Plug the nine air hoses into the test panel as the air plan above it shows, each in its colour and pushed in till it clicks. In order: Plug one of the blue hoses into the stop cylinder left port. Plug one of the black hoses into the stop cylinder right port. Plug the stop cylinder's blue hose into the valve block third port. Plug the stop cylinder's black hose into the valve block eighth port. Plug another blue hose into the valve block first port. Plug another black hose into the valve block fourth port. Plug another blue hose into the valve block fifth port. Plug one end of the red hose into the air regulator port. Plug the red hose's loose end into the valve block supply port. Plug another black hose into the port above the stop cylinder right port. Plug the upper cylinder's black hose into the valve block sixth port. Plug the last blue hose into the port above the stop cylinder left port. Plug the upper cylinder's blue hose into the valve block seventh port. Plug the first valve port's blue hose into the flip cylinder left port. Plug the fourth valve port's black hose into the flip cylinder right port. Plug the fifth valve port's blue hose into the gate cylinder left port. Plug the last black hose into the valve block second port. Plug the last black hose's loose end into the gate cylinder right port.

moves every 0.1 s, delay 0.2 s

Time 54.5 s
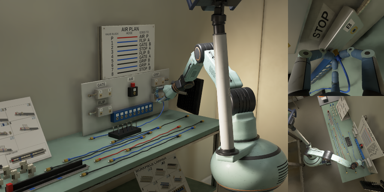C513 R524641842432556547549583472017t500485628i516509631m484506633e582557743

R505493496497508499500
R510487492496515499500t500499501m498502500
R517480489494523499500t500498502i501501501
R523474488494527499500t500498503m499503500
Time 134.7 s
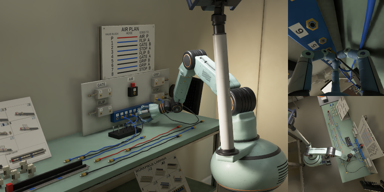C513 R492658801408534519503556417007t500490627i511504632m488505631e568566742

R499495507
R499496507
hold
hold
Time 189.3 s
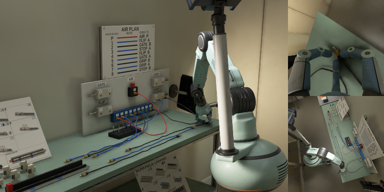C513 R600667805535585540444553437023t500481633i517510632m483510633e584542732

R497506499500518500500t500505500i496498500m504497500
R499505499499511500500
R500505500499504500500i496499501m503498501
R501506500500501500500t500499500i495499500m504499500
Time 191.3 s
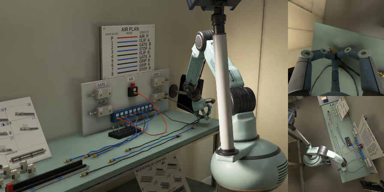C513 R596660802544585529429553454009t500488629i512505632m489503632e581541730

R500500500t500504498i488495491m512496491
R500493500501496501500
R499482501503490502500
R494474505504483503500
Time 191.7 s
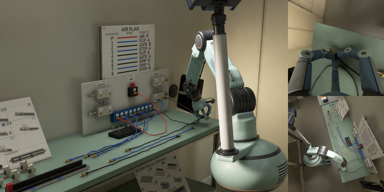C513 R596660802544585529429553454009t500488629i512505632m489503632e581541730

R488471510506478504500
R481472516507476504500
R476474521507475504500
R474477523507475504500
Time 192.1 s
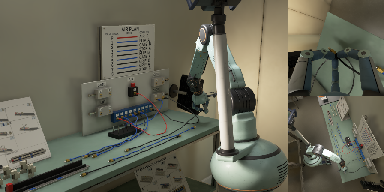C513 R592649806530584546441554440008t500488629i512505632m489503632e584533722

R474478524507474503500
R473477525508474502500
R473477525508474502500
R474478525508475502500
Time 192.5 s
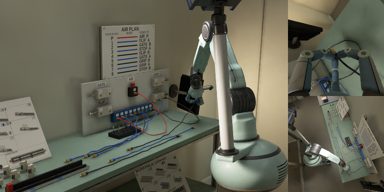C513 R580639816506579561464559427008t500488629i512505632m489503632e587528718

R475478525508476501500
R476478524508477500500
R476478524509477500500
R476479523509477500500
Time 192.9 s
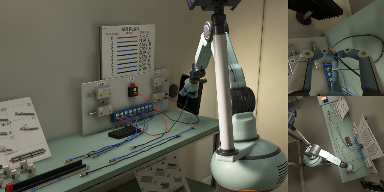C513 R568629827481572567491567426008t500488629i512505632m489503632e589528719

R476480524509477499500
R477480523509478499500
R477481523510478498500
R477483523511477498500
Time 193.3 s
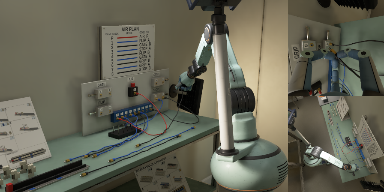C513 R557620836460564566516575436008t500488629i512505632m489503632e590531723

R477488523510478498500
R479500522508481498500
R482516518505485498500
R486518514503489499500
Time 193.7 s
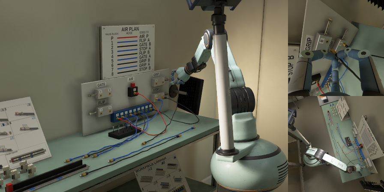C513 R547614845442557558537582456008t500488629i512505632m489503632e591538731

R489511510503493499500
R494504505
hold
R500500501500500501500
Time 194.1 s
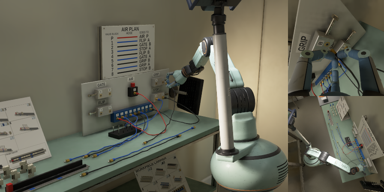C513 R541619851435556551545583466008t500488629i512505632m489503632e590549739

hold
hold
hold
hold
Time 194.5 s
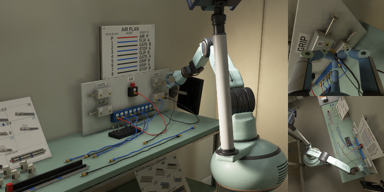C513 R540620851435556551545583466008t500488629i512505632m489503632e590550740

Ri487496491m513496491
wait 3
R499499501
R498498502500501500500
R498499503
R498499503500501500500
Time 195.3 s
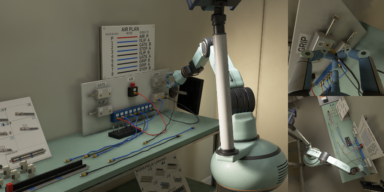C513 R540619851435556552545583466008t500488629i512505632m489504632e590550740

R496500503
R495500504
R496499503
R497497502
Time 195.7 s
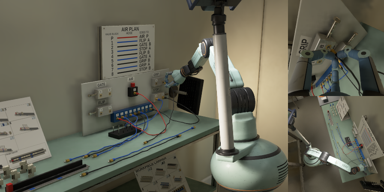C513 R539619853436556552544583466008t500488629i512505632m489504632e590550740

R497495502
R497494502
R497494502
R497495502t500501499m513496491
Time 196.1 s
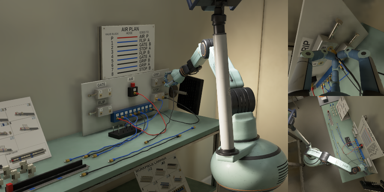C513 R538618853436556552544583466008t500489629i512505631m489504632e589551741

hold
R498498501
hold
hold
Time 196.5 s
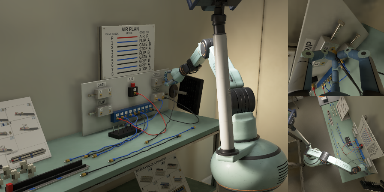C513 R538617854436556552544583466008t500489629i512505631m489504632e589551741

hold
hold
hold
hold
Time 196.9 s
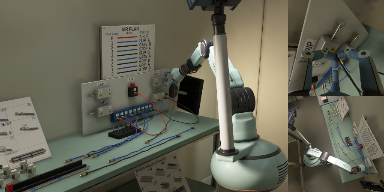C513 R538616854436556552544583466007t500489629i512505631m489503632e589551741

hold
Rm514497491
hold
Rt500504497i484494488m518495486
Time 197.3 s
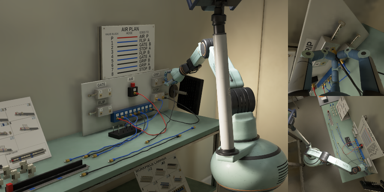C513 R538616854436556552544583466007t500489629i512505631m489503632e589551741

R498500502t500508495i480492484m522493482
R498501502m522492481
R496500503i479492483
R494500504
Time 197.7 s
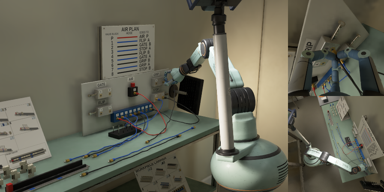C513 R538616854436556552544583466007t500490628i512505631m489504632e589551741

R492500506t500506496i479491483
R490500508
R488500509
R488500510t500506497i480489484m520490483
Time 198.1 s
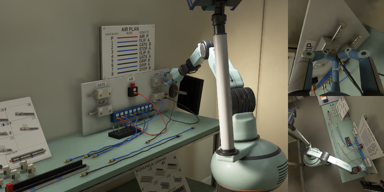C513 R537617855436556552544583466006t500492627i512506631m489505632e589552742

R490501508
R492501506
R498501501
R501501498
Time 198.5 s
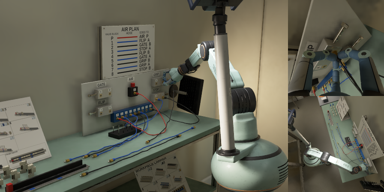C513 R535616856435555553544583466006t500493627i512507632m489506632e588554743

R501501498
hold
hold
hold
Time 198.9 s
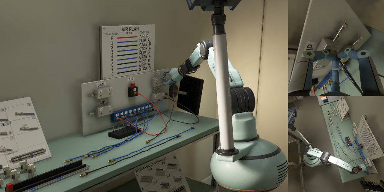C513 R536617856436555553544583466006t500492628i512505632m489504632e588553742

hold
hold
hold
Rt500505497i485493488m515494488
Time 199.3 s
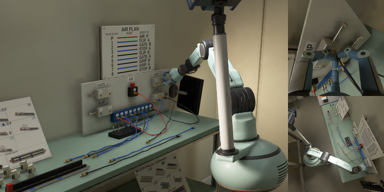C513 R536617855436556552544583466006t500491628i512505632m489504632e588553742

Rt500501499i495498497m505498497
Rt500499500i501501500m499501500
Rt500496500i503502500m497502500
Rt500494501i505504500m495504500
Rt500490503i505505500m494506500
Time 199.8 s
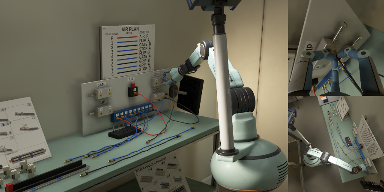C513 R536617855436556552544583466008t500491628i513505632m488503633e588553742

Rt500489505m496505500
Rt500489505i501502500
Rt500491504m500501500
Rt500492504i499500500
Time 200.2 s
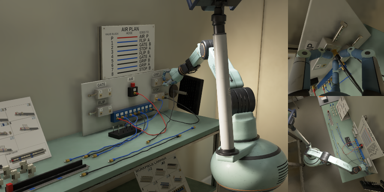C513 R536616855436556552544583466023t500482630i518510632m483509632e588553742

R500499500t500494504
R504495497501498497500t500495504
R507490490503495494500
R508487475504490490500t500502500
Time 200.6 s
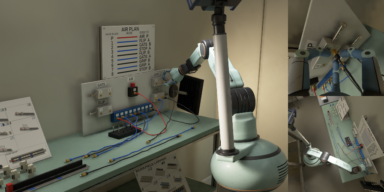C513 R537616855435556552544583466026t500476633i517510632m483510632e589552741

R506490460504486487500t500506498
R497498451502484487500t500506498
R489507446499483489500
R486512443498482490500
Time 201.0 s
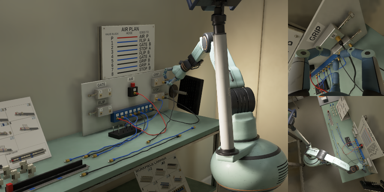C513 R539612842437562546561577480025t500478634i517510632m483509632e590543735

R486513444498482490500
R486514443498481490500
R486516443498480491500
R486517445498479492500
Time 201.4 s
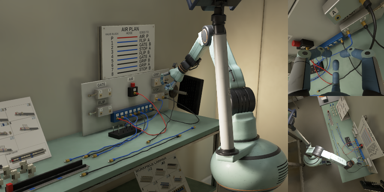C513 R533617817437572529575566497024t500480633i517510632m483509632e588534725

R486518445498479492500
R487518445498478493500
R486519444497477493500
R486520445497476494500
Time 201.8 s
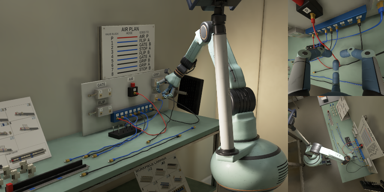C513 R528625793441580509580557519024t500480633i517510632m483509632e585529718

R486520445497476494500
R486520446498475495500
R485521445497474496500
R486522447497474496500
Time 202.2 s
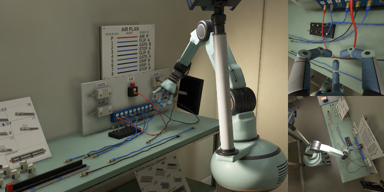C513 R522633769449585487574551545024t500480633i517510632m483509632e581528714

R486524447496473496500
R486525447496473497500
R486526449496473497500
R488526454496474497500
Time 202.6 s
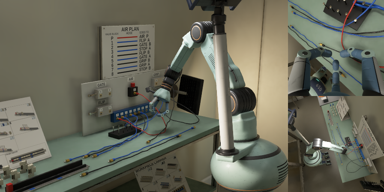C513 R516643745463587466554550568024t500480633i517510632m483509632e573530712

R489525461496477498500
R493520474497484499500
R496514487498491499500
R499507495
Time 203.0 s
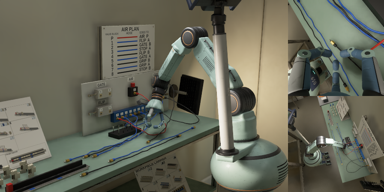C513 R512654726482585451529552581024t500480633i517510632m483509632e563536713

hold
hold
R500501499
R499509494500499500500
R497517488499498500500
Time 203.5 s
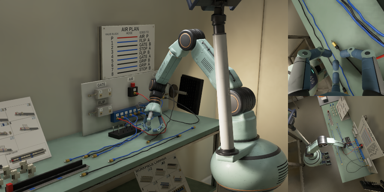C513 R511657724485585450525553581024t500480633i517510632m483509632e559539713

R496524485500497500500
R497526485
R498521488500499500500
R499512494t500505499i496498500m504498500
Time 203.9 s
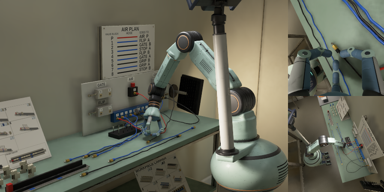C513 R510663720486585449523553582024t500480633i517510632m483509632e556542714

R500506498
R500505499t500504500i496499501m504499501
Rt500504501i496499501m504499501
R500505499t500499501i496499501m504499501
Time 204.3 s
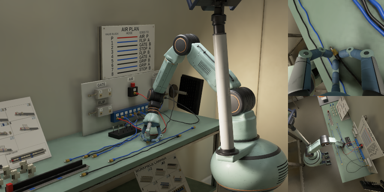C513 R510669717487585449522553582017t500484632i515507632m485507632e553545715

R500506499i495499500m505499500
Rt500501499i497500498m503500498
R500501499t500504499i495500497m504500497
R500495500
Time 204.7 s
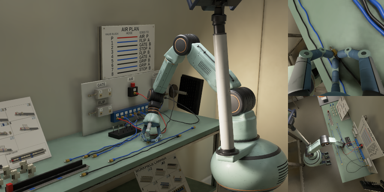C513 R510669717487585449522553582013t500483632i513505633m488505633e553545715

R500487503t500503499
R501481506i494498496m505499497
R502481506
R501484505t500501499i493497495m507498496
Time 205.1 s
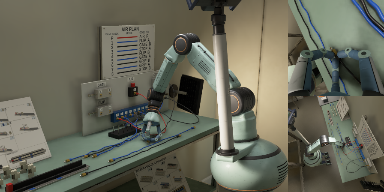C513 R510667717487585449522553582011t500487631i512506633m488505632e554543714

R501490503i492497494
Rt500502499i491496494m508498495
Ri490496493
Rt500502499m509497494
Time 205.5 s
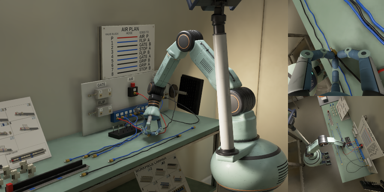C513 R510660719487585449522553582010t500487630i512505632m488505632e557540713

R499498500501500500500t500502499i489496492m510497493
R495488504505501502500t500502499i488496491m511497493
R490476509510504503500t500503499i487495490m512497492
R483469520514508504500
